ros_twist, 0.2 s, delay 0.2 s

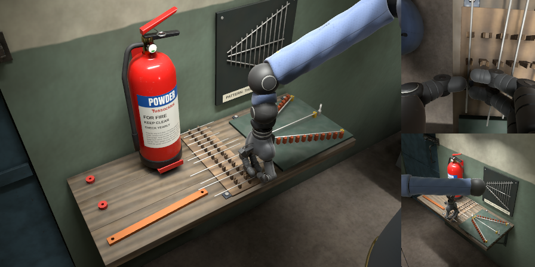R 471 -540 27, 0 0 -100, 80 -59 -1, 3, tips 0 -14 158, 15 13 160, -15 12 160. Base. Camera 289 333 925, 31 -71 -63, -92 -39 -2

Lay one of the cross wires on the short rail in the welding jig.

twist: {linear: {x: -0.001, y: -0.001, z: 0.002}, angular: {x: 0.00, y: 0.00, z: 0.00}}
gripper: {position: 0.000}
thumb: {thumb_x: 0.000, thumb_y: 0.023, thumb_z: 0.000}
index: {index_x: 0.000, index_y: -0.021, index_z: 0.000}
middle: {middle_x: 0.000, middle_y: -0.023, middle_z: 0.000}
cmd_vel: {linear: {x: 0.000, y: 0.000}, angular: {z: 0.00}}
